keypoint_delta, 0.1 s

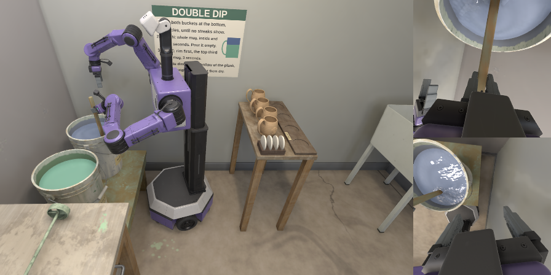R -680 657 1448, 0 100 0, -32 0 95, 94. L -637 725 1213, -77 48 41, -46 2 -89, 21. Base. Camera 1629, 3 60 80, 100 -5 0

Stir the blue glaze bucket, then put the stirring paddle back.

R500500500 L470501461507495515487498478
